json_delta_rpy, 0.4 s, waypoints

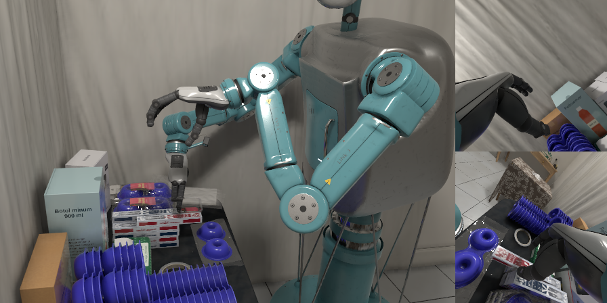R 501 -102 142, -1 -2 -100, 19 98 -2, 28, tips 15 17 124, 15 77 126, 6 44 74. L 541 92 432, 53 0 -85, -85 1 -53, 80, tips 15 1 124, 21 -94 126, 4 -95 125. Camera 610 962 755, -20 -90 -39, -98 20 5

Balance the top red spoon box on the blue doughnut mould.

{"right": {"position": {"x": -9.0, "y": 0.0, "z": 1.1}, "rotation": {"roll": 0.8, "pitch": -0.4, "yaw": 9.9}, "grip": 0.30, "thumb": {"thumb_x": 0.1, "thumb_y": 0.2, "thumb_z": 0.0}, "index": {"index_x": 0.0, "index_y": 0.1, "index_z": 0.0}, "middle": {"middle_x": 0.0, "middle_y": 0.0, "middle_z": 0.1}}, "left": {"position": {"x": 0.0, "y": -0.1, "z": 0.0}, "grip": 0.83, "thumb": {"thumb_x": -0.6, "thumb_y": -0.3, "thumb_z": 0.8}, "index": {"index_x": 0.0, "index_y": 0.2, "index_z": 0.0}, "middle": {"middle_x": 0.0, "middle_y": 0.3, "middle_z": 0.0}}}
